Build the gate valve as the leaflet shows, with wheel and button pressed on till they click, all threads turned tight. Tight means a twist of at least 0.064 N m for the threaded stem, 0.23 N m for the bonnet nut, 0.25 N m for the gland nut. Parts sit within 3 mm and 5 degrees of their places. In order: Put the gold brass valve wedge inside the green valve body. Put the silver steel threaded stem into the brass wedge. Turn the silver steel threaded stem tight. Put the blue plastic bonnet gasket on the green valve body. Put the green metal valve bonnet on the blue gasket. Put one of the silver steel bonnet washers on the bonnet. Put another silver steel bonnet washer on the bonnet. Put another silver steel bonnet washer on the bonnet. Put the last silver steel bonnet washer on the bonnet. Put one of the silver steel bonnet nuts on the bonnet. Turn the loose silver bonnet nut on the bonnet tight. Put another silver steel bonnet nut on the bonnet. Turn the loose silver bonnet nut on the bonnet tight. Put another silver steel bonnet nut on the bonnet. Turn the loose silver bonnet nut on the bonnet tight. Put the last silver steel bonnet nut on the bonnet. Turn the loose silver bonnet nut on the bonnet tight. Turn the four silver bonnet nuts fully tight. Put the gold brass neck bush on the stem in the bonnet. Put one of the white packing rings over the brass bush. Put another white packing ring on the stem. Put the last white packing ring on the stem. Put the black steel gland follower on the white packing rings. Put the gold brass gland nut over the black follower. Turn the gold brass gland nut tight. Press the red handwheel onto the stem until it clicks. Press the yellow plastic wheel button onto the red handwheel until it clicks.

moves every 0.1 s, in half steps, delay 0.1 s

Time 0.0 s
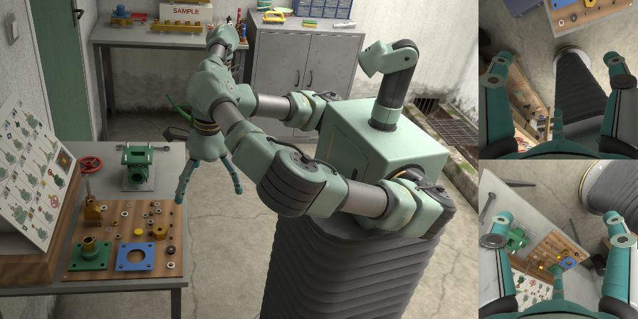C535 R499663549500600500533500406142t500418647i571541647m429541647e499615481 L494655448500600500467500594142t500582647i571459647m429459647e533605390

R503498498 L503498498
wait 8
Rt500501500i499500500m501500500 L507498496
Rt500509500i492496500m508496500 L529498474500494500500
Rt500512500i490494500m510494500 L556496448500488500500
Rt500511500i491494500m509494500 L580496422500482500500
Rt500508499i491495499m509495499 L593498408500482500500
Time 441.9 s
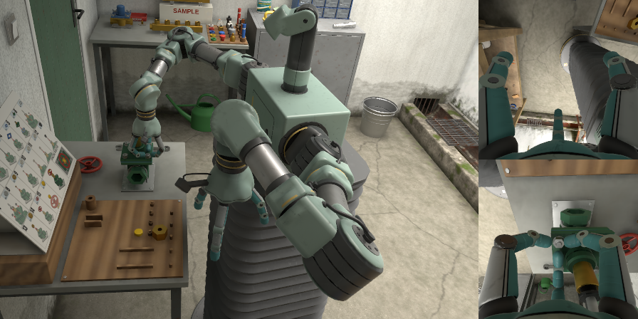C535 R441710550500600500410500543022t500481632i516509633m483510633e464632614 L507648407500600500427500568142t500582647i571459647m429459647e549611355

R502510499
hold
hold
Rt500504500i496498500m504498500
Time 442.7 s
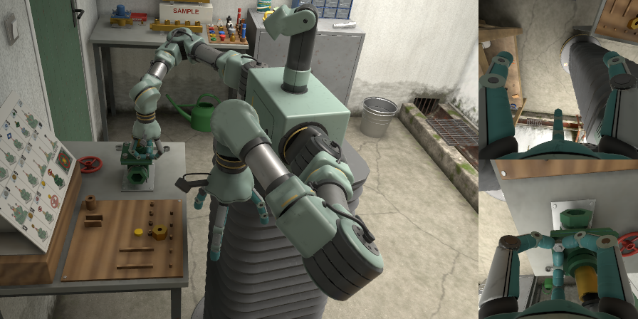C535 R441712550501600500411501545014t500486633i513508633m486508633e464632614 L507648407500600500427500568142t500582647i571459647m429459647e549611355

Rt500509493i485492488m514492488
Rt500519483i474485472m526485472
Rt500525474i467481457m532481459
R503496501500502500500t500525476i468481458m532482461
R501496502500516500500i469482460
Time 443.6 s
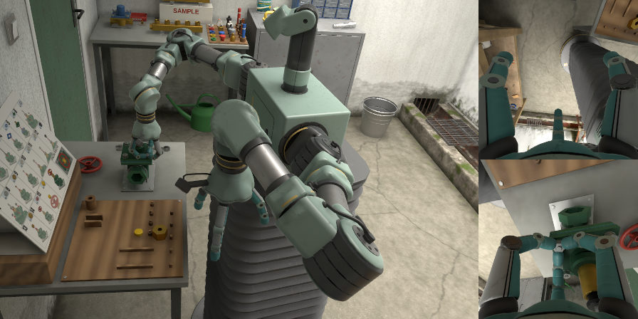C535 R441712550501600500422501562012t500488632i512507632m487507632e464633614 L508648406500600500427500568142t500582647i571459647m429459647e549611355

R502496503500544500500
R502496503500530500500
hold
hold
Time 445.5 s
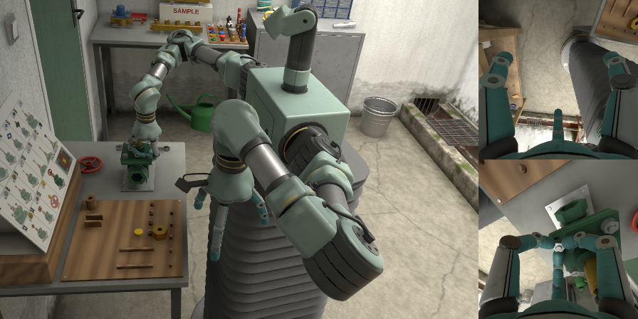C535 R441712550500600500435500576015t500485632i514508633m486508632e464634614 L507648407500600500427500568142t500582647i571459647m429459647e549611355

hold
Ri502501500m498501500
Rt500499500m500500499
Rt500499500m500499500
hold
Rm500500501
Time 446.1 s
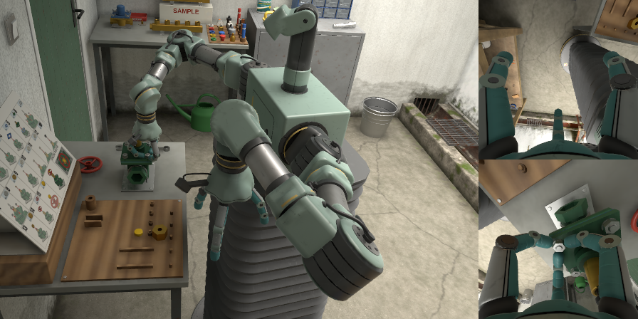C535 R441712550500600500435500576021t500482632i516510633m484509632e464634614 L507648407500600500427500568142t500582647i571459647m429459647e549611355

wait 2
R503466498498502501500
R510434494t500496501i503502500m497502500
R526416474500498500500t500487501i511506500m489506500
R543426450500492500500t500486501i512507501m488507501
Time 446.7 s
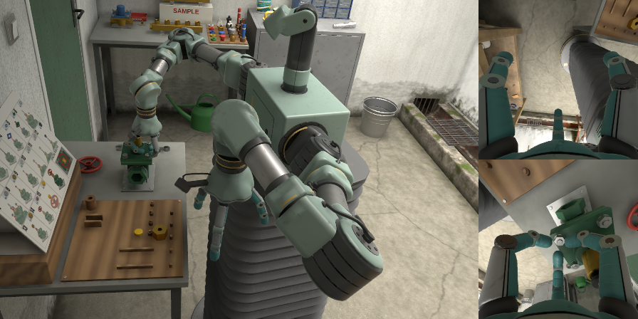C535 R442705549500600499436501577024t500480633i517510633m483510633e465632614 L507648407500600500427500568142t500582647i571459647m429459647e549611355

R547462421500484500500
R538500400500476500500
R531528388502470499500
R527538386500468500500i501500500
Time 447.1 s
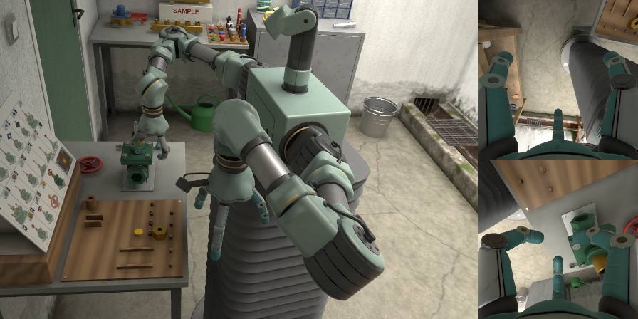C535 R450701532500600500426500568049t500467633i528517634m472516634e453630601 L508648407500600500427500568142t500582647i571459647m429459647e549611355

R528538388500468500500
R529538389498470501500
R529538389500470500500
R529538389498468501500
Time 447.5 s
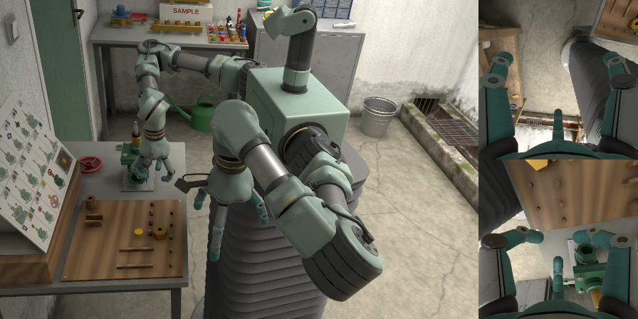C535 R454707515500600500416500554050t500467633i529516634m472516634e443634585 L507648406500600500427500568142t500582647i571459647m429459647e549611355

R527538388497468499500
R527538393497468499500
R524540404500470500500
R521540419500470500500
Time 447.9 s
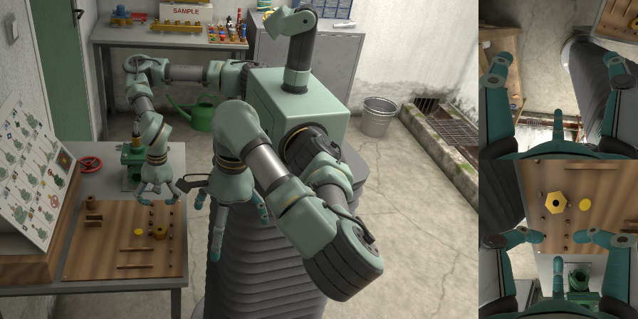C535 R458714494500600500407500536050t500467633i529516634m472516634e436639562 L508648406500600500427500568142t500582647i571459647m429459647e549611355

R515544445498478501500
R510542469498486501500
R506530490
hold
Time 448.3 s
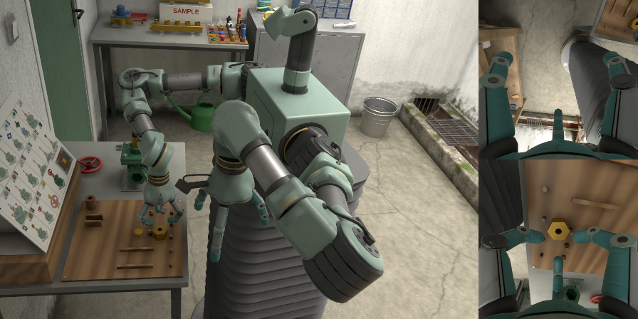C535 R461722484500600500403500524050t500467633i529516634m472516634e436644548 L508648406500600500427500568142t500582647i571459647m429459647e549611355

hold
R501498502
hold
hold
hold
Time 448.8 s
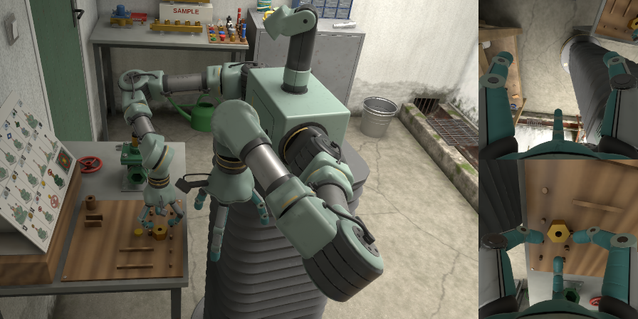C535 R461724484500600500403500524050t500467633i529516634m472516634e436646547 L508648406500600500427500568142t500582647i571459647m429459647e549611355

R500498504
hold
hold
hold
